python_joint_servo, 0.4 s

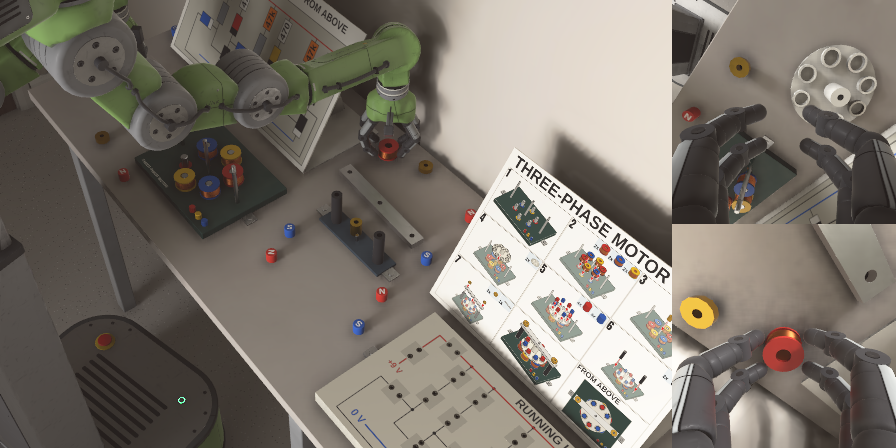R joints 14 28 32 26 153 99 11, 622 -323 806, 6 4 -100, -56 83 0, 35, tips 18 -25 146, 18 26 146, -18 26 146, -18 -25 147. L joints -12 -29 50 97 107 163 -34, 375 134 890, 0 0 -100, 89 46 0, 32, tips 19 24 146, 18 -24 146, -18 -25 146, -18 25 147. Torso joints 736. Base. Camera -427 -1011 2005, 52 40 -75, 62 -79 0
right.servo_j([0.252, 0.481, 0.561, 0.449, 2.664, 1.734, 0.190])
right.gripper.move(0.035)
right.move_thumb(0.018, -0.025, 0.146)
right.move_index(0.018, 0.026, 0.146)
right.move_middle(-0.018, 0.026, 0.146)
right.move_ring(-0.018, -0.025, 0.147)
left.servo_j([-0.210, -0.507, 0.870, 1.697, 1.867, 2.841, -0.592])
left.gripper.move(0.032)
left.move_thumb(0.019, 0.024, 0.146)
left.move_index(0.018, -0.024, 0.146)
left.move_middle(-0.018, -0.025, 0.146)
left.move_ring(-0.018, 0.025, 0.147)
torso.move(0.736)
base.move(0.000, 0.000, 0.000)

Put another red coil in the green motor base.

right.servo_j([0.252, 0.480, 0.558, 0.451, 2.666, 1.729, 0.192])
right.gripper.move(0.024)
right.move_thumb(0.018, -0.021, 0.146)
right.move_index(0.018, 0.018, 0.146)
right.move_middle(-0.018, 0.021, 0.146)
right.move_ring(-0.018, -0.020, 0.147)
left.gripper.move(0.033)
